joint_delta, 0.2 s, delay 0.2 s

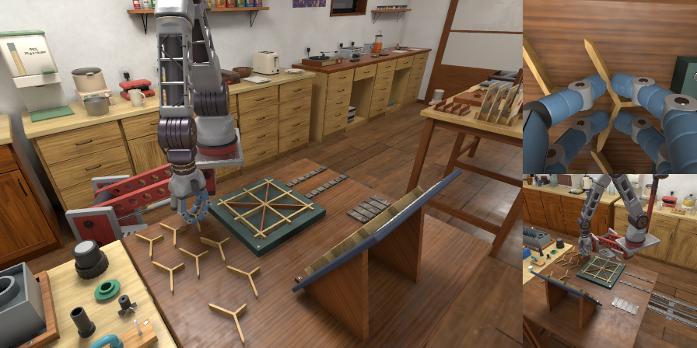R joints 99 27 127 0 26 -134, 231 -426 834, 0 0 -100, 82 58 0, 1, tips 18 -9 146, 18 8 146, -18 9 146, -18 -8 147. Torso joints 368. Base. Camera 356 -1079 1335, 10 86 -50, 99 -13 -2

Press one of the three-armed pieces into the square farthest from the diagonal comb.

R416428526488560427499t500513494i500481490m500481490r500520490 B500500500
